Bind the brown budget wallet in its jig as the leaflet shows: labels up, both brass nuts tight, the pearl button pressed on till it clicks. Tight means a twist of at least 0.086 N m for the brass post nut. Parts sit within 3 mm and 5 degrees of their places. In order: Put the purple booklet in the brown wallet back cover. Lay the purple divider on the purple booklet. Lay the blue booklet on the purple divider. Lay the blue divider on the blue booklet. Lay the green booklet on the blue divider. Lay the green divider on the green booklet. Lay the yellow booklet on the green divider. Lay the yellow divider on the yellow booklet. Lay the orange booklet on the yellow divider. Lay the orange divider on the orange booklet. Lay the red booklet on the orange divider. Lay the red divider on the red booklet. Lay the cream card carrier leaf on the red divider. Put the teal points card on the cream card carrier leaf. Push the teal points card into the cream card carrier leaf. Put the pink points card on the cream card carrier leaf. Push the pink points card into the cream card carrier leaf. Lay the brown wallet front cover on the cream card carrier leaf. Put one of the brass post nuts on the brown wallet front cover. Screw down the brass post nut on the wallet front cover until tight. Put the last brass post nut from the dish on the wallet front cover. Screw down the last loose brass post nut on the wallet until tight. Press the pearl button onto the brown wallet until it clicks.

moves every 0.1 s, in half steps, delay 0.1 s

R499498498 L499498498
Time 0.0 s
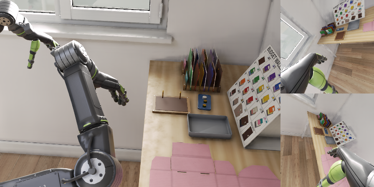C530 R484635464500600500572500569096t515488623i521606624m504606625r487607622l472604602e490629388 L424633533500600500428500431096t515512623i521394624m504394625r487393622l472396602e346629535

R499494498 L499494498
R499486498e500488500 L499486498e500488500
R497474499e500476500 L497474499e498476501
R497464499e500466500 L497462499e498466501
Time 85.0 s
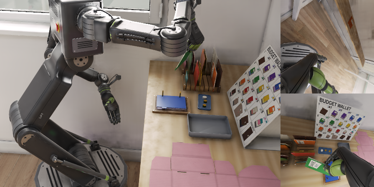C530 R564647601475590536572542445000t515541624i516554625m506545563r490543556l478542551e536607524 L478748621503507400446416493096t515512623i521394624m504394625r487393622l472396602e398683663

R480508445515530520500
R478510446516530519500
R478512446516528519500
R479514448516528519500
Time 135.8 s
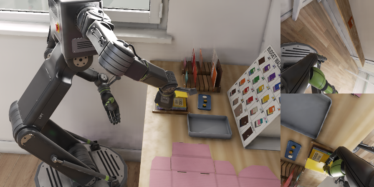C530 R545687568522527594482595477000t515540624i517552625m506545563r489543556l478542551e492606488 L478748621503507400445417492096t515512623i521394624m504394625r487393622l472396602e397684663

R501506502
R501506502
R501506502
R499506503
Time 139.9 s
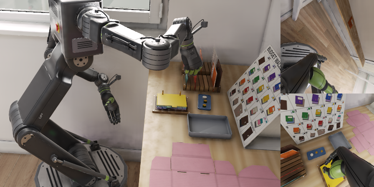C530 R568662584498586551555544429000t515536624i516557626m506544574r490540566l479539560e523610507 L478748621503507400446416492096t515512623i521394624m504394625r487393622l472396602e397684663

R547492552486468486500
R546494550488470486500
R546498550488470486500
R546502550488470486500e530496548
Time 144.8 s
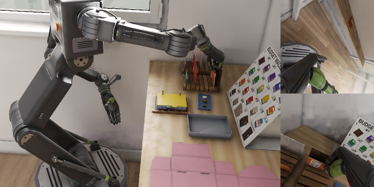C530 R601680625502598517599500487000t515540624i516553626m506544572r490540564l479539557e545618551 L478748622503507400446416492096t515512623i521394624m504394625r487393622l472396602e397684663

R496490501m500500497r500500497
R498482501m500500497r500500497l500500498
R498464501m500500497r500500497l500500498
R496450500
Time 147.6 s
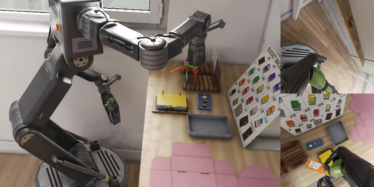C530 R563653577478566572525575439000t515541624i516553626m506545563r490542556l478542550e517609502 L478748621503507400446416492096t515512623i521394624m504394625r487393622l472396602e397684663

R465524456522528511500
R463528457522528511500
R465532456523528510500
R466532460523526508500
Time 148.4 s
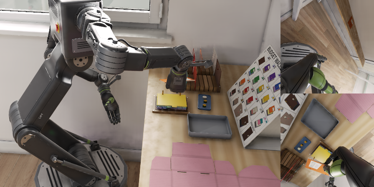C530 R550666561505538592495593463000t515540624i516553626m506545563r490542556l478542550e489605487 L478748621503507400445417492096t515512623i521394624m504394625r487393622l472396602e397684663

R476560473520522503500
R478568477516518502500
R484564481509514501500
R490554487504508500500
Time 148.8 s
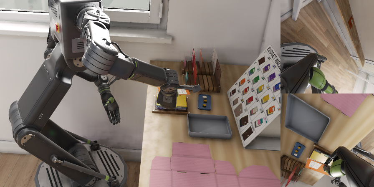C530 R545681554520524595489597478000t515540624i516553626m506545563r490542556l478542550e481605485 L478748621503507400445417492096t515512623i521394624m504394625r487393622l472396602e397684663

R496534495
R500516500500502500500
R500506504
hold
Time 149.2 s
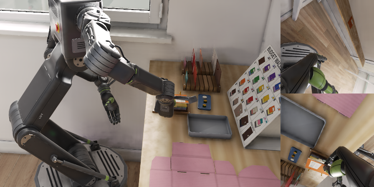C530 R545686553522523595489597479000t515540624i516553626m506545563r490542556l478542550e482605485 L478748621503507400445417492096t515512623i521394624m504394625r487393622l472396602e397684663

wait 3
R501498502
hold
R503498503
hold
hold
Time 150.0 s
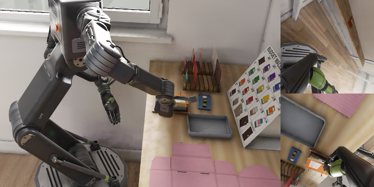C530 R545686554522523595489597479000t515540624i516553626m506545563r490542556l478542550e482605485 L478748621503507400445417492096t515512623i521394624m504394625r487393622l472396602e397684663

hold
R501498513
R501498523
R501498534499502503500
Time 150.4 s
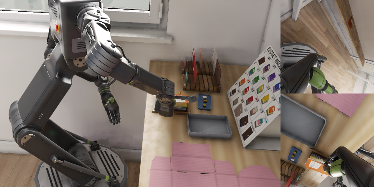C530 R545686555522523595489597479000t515540624i516553626m506545563r490542556l478542550e483605486 L478748621503507400445417492096t515512623i521394624m504394625r487393622l472396602e397684663

R503498540
R503498544499502503500
R502498542
R502498538501502502500
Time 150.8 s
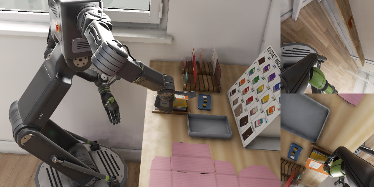C530 R545686564523524594487597479000t515540624i516553626m506545563r490542556l478542550e489606487 L478748621503507400445417492096t515512623i521394624m504394625r487393622l472396602e397684663

R502498527
R502500514
R500504506
R499506503
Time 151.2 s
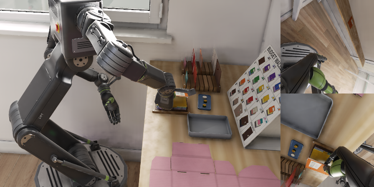C530 R546686568524524594486597479000t515540624i516553626m506545563r490542556l478542550e491606488 L478748621503507400445417492096t515512623i521394624m504394625r487393622l472396602e397684663

R499506503
R501506502
R501506502
R501508502498502501500
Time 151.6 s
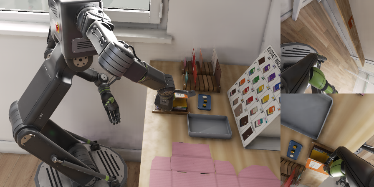C530 R546688568523524594486597479000t515540624i516553626m506545563r490542556l478542550e492607488 L478748621503507400445417492096t515512623i521394624m504394625r487393622l472396602e397684663

R501508502
R500506504
R500506504
hold
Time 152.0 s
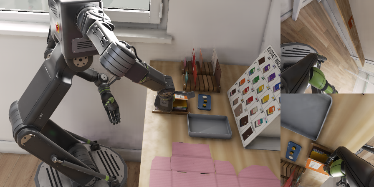C530 R546690568524524594486597479000t515540624i516553626m506545563r490542556l478542550e494607489 L478748621503507400445417492096t515512623i521394624m504394625r487393622l472396602e397684663

R501500502
hold
hold
R501504502
R501510502
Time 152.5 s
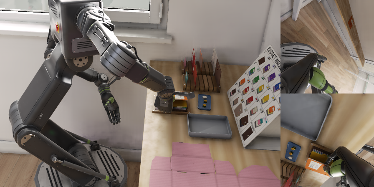C530 R546690568524524594486597479000t515540624i516553626m506545563r490542556l478542550e494607489 L478748621503507400445417492096t515512623i521394624m504394625r487393622l472396602e397684663

R501512502
R501510504497500499500
R500506504
hold
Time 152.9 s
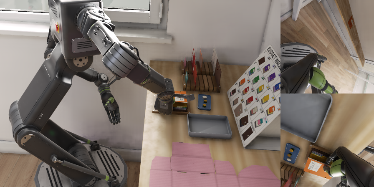C530 R546693568524525594486597478000t515541624i516554626m506545563r490542556l478542550e496608489 L478748621503507400445417492096t515512623i521394624m504394625r487393622l472396602e397684663

hold
hold
R501498502494498502500t501506498i501493498
R501498502488498503500t499500500i500499500
R500498500479500502500t500498500i500502500
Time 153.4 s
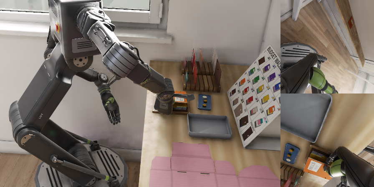C530 R546693568524526593486596476000t515541624i516554626m506545563r490542556l478542550e496608489 L478748621503507400445417492096t515512623i521394624m504394625r487393622l472396602e397684663

R499496498472500500500t500497500i500502499
R500496494466500501500
R501494491464502502500
R501486487463500500500
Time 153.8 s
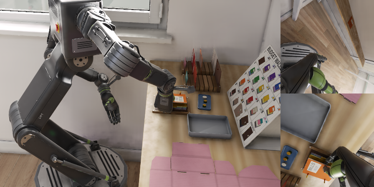C530 R545694566523547585485588455000t515538624i516556625m506545563r490542556l478542550e497607490 L478748621503507400445417492096t515512623i521394624m504394625r487393622l472396602e397684663

R503476486465498499500
R504460494468492496500i499501500m500500502r500499502l500499501
R507444506474486493500i500501500m500498504r500499504l500499503
R514432524479478491500t501499500m500499507l501498506
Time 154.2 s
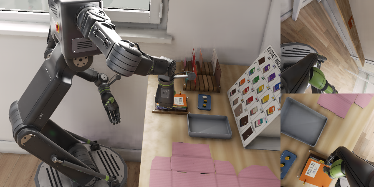C530 R546689563522565573487576436000t515538624i516557625m507545564r490542556l478542551e498608490 L478748621503507400445417492096t515512623i521394624m504394625r487393622l472396602e397684663

R519428542483472490500m500500505r500499506l500499504
R525434557485468489500m500500504r500499505
R531442565486468486500r500499505l500500502
R534452575486468486500m500500502r500500502e578510549
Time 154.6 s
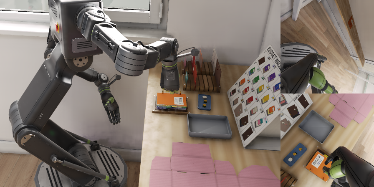C530 R549675570513573567506567426000t515537624i516557625m507544570r490540563l478540556e505609494 L478748621503507400445417492096t515512623i521394624m504394625r487393622l472396602e397684663

R535460581487470488500m500500502r500500502e582502560
R536466585486468486500m500500502l500500502
R536472585486468486500m500500502
R536478585486470486500
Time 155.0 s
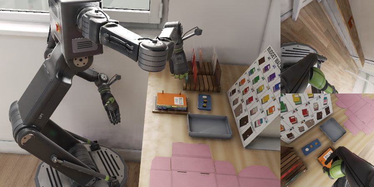C530 R558666589504580560534555424000t515537624i516557625m507544573r490540566l478540558e526611511 L478748621503507400446416492096t515512623i521394624m504394625r487393622l472396602e397684663

R537480586486470486500l501500501
R538484588486468486500l501499501
R537488586487468488500
R535492587488470487500
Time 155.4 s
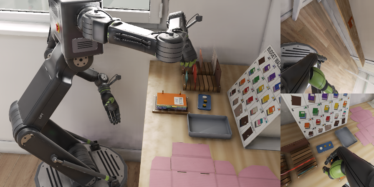C530 R565663605500585552553544428000t515537624i516557625m507544574r490540566l479539559e536610525 L478748622503507400446416492096t515512623i521394624m504394625r487393622l472396602e397684663

R535492587488470486500
R535496587485468484500
R535498587486468486500
R535500587488470486500
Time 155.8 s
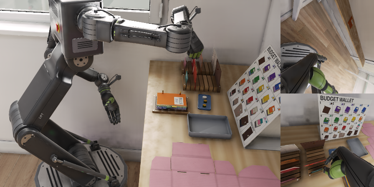C530 R574662623496590543573532439000t515537624i516557625m507544574r490540566l479539560e544609543 L478748622503507400446416492096t515512623i521394624m504394625r487393622l472396602e397684663

R534504585488470486500
R534506585488470486500
R534508585488468486500
R534512585486468486500
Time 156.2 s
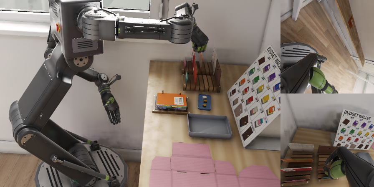C530 R582663642496595532588519456000t515537624i516557625m507544574r490540566l479539560e547609563 L478748622503507400446416492096t515512623i521394624m504394625r487393622l472396602e397684663

R534518583488470486500
R531522578488472486500
R528522569488474487500
R521518552492480490500
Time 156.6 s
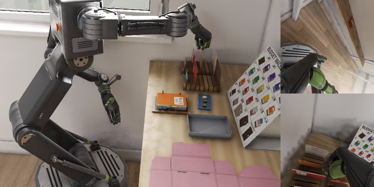C530 R589667659499598521597506476000t515537624i516557625m507544574r490540566l479539560e544610581 L478748622503507400446416492096t515512623i521394624m504394625r487393622l472396602e397684663

R513514532497486493500
R507508512
hold
hold
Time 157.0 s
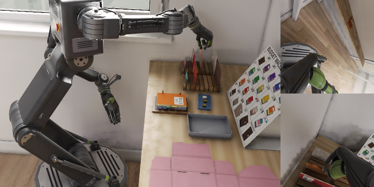C530 R593671667502599517599500487000t515537624i516557625m507544574r490540566l479539560e542612590 L478748622503507400446416493096t515512623i521394624m504394625r487393622l472396602e397684663

R499498498500500500500
hold
hold
R497496499
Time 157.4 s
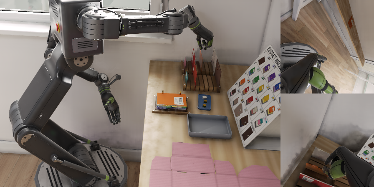C530 R593671667502599517599500487000t515537624i516557625m507544574r490540566l479539560e542612590 L478748622503507400446416493096t515512623i521394624m504394625r487393622l472396602e397684663

hold
R497502499
R495512498
R493522499
R493528499
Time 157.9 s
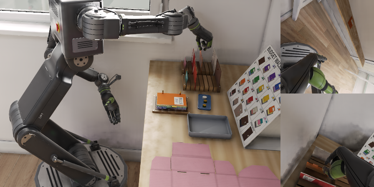C530 R593673667502599517599500487000t515537624i516557625m507544574r490540566l479539560e542613590 L478748622503507400446416493096t515512623i521394624m504394625r487393622l472396602e397684663

R495528498
R499522498
R502514499
R502512499
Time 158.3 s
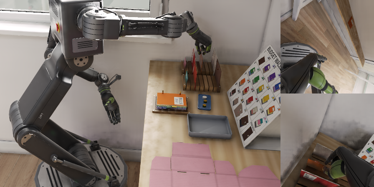C530 R592678667502599517599500487000t515537624i516557625m507544574r490540566l479539560e541616591 L478748622503507400446416493096t515512623i521394624m504394625r487393622l472396602e397684663

R501508497
hold
hold
hold
hold
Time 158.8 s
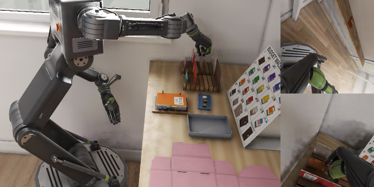C530 R593680667502599517599500487000t515537624i516557625m507544574r490540566l479539560e541617591 L478748622503507400446416493096t515512623i521394624m504394625r487393622l472396602e397684663

hold
R497496497
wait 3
Rt499503500i500496500
hold
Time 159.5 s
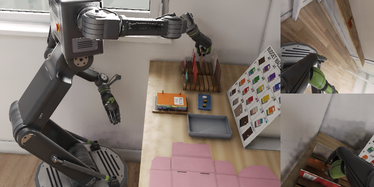C530 R593680667502599517599500487000t515537624i516557625m507544574r490540566l479539560e541617591 L478748622503507400446416493096t515512623i521394624m504394625r487393622l472396602e397684663

Ri500496500
Rt500503500i500496500
Rt500503500
Rt501501500i501497499
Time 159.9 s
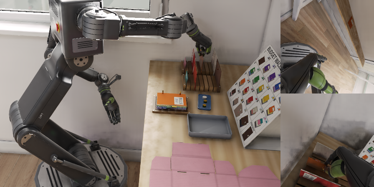C530 R593680667502599517599500487000t515539624i516554626m507544574r490540566l479539560e541617591 L478748622503507400446416493096t515512623i521394624m504394625r487393622l472396602e397684663

Rt501506498i501493497m500500498r500500498l500501498
R499492496t501510496i502490495m500500497r500500497l501500497
R499482496t501511496m500500497l501500497
R497464499t501511496i502490496m500500497r500500497l501500497
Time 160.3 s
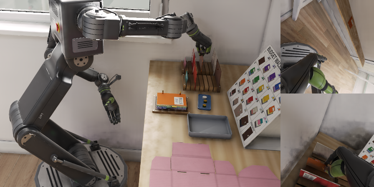C530 R593679667502599517599500487000t515540624i517552625m507544572r490540564l479539558e541617591 L478748622503507400446416493096t515512623i521394624m504394625r487393622l472396602e397684663

R498450501m500500497r500500497
R499430498m500500497r500500497l500500498
R496416495m500500497r500500497l500500498
R492412486501502502500
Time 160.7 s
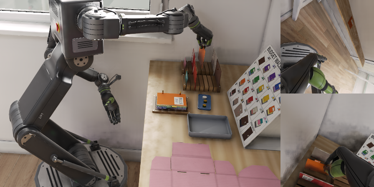C530 R592667667502598517599500487000t515541624i517552625m507544568r490540561l479539555e542611589 L478748622503507400446416493096t515512623i521394624m504394625r487393622l472396602e397684663

R489416472500506506500m500500497r500501497l500501498
R482432455501514513500
R477450442500520517500m500500497l500501498
R476466434500526522500m500501498r499501499
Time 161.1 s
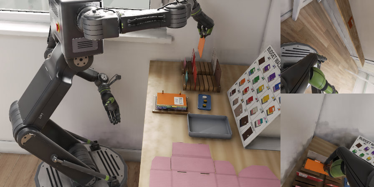C530 R589650658496598518597508477000t515541624i517552625m507544564r491541558l479540552e544601581 L478748622503507400446416493096t515512623i521394624m504394625r487393622l472396602e397684663

R474478431502528525500
R473488427503530525500
R472492425505530524500r500501499l500501499
R472494425508530525500
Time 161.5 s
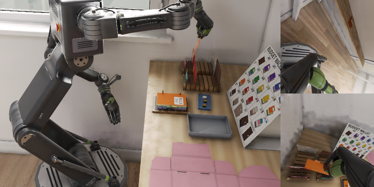C530 R583647645485596522589523460000t515541624i517552625m507545563r490541557l478541551e545599573 L478748622503507400446416493096t515512623i521394624m504394625r487393622l472396602e397684663

R470498426508530525500
R470500426509530522500
R470502426511530522500
R469506424512530523500
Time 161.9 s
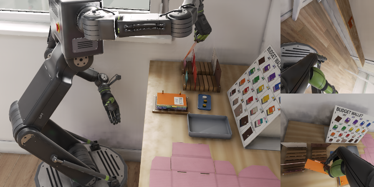C530 R577647629476591534573540444000t515541624i517552625m507545563r490542556l478542551e546601558 L478748622503507400446416493096t515512623i521394624m504394625r487393622l472396602e397684663

R470508426513530523500
R470510426515530520500
R470510426515530520500
R468512427516530519500
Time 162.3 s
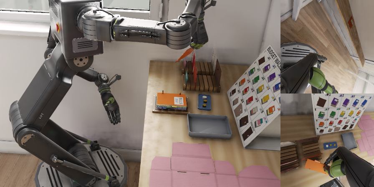C530 R570648614472583549551556435000t515541624i517552625m507545563r490542556l478542551e543605540 L478748622503507400446416492096t515512623i521394624m504394625r487393622l472396602e397684663

R468514427518528519500
R468514427517528517500
R468516427519530516500
R468518431520530513500
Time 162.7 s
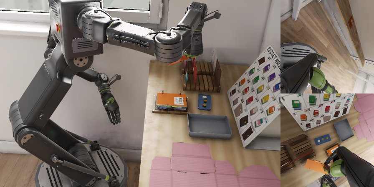C530 R564651598475571566528570435000t515541624i517552625m507545563r490542556l478542551e534609520 L478748621503507400446416492096t515512623i521394624m504394625r487393622l472396602e397684663

R468522431520528513500
R468524431520528511500t502510497r500501500
R468526431522528511500
R469528433523528508500
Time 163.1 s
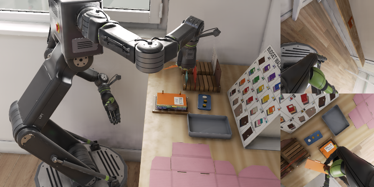C530 R557657582487556582506583445000t515541624i517552625m507545563r490543556l478542551e513610498 L478748621503507400446416492096t515512623i521394624m504394625r487393622l472396602e397684663

R469532435523530508500
R470536437523530508500
R471542438524528506500e412480462
R473548444523528504500
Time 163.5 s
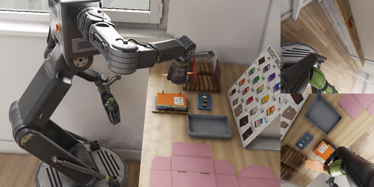C530 R551664568504540592490591461000t515541624i517553625m507545563r490543556l478542551e493605488 L478748621503507400445417492096t515512623i521394624m504394625r487393622l472396602e397684663

R475552448522528502500
R476562451518522501500
R481568458512516502500
R488566470506510500500
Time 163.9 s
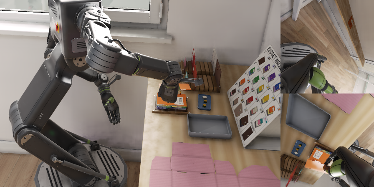C530 R546677557520527594484596476000t515541624i517553625m507545563r490543556l478542551e482603486 L478748621503507400445417492096t515512623i521394624m504394625r487393622l472396602e397684663

R493556481
R497536493500502500500
R500520500
Rt503510496
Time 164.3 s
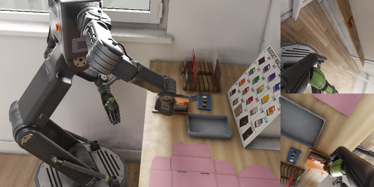C530 R545686554522525594484596478000t515541624i517553625m507545563r490543556l478542551e484604486 L478748621503507400445417492096t515512623i521394624m504394625r487393622l472396602e397684663

hold
hold
hold
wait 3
R502500506
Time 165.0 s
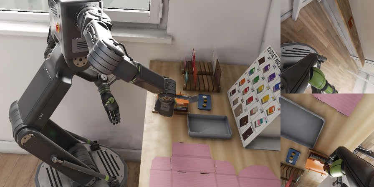C530 R545686554522526594484596478000t515541624i517553625m507545563r490543556l478542551e485604486 L478748621503507400445417492096t515512623i521394624m504394625r487393622l472396602e397684663

hold
hold
hold
R500498511501500502500
R500498522
